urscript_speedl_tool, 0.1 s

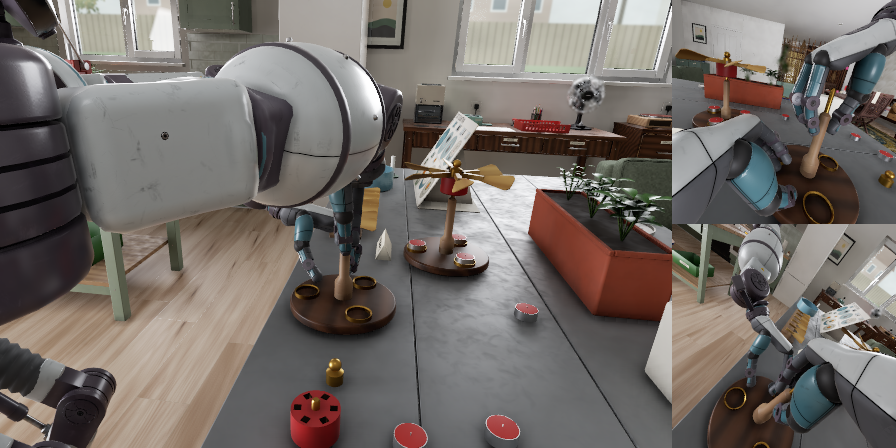R 27 274 687, 1 100 0, 9 0 100, 16, tips 22 39 153, 34 76 155, 9 76 154. L 1 363 747, 20 71 -67, -98 16 -13, 33, tips 22 -31 153, 34 -85 155, 9 -84 154. Base. Camera 406, 1 34 94, 100 -3 0

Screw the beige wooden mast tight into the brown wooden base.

speedl(in_tool([-0.001, 0.003, 0.002, -0.04, 0.00, -1.62]), a=5) # right
rq_move(220) # right
set_thumb([0.000, 0.000, 0.000]) # right
set_index([0.000, 0.000, 0.000]) # right
set_middle([0.000, 0.000, 0.000]) # right
speedl(in_tool([0.000, 0.000, 0.000, 0.00, 0.00, 0.00]), a=5) # left
rq_move(163) # left
set_thumb([0.000, 0.000, 0.000]) # left
set_index([0.000, 0.000, 0.000]) # left
set_middle([0.000, 0.000, 0.000]) # left
set_base([0.000, 0.000, 0.00])
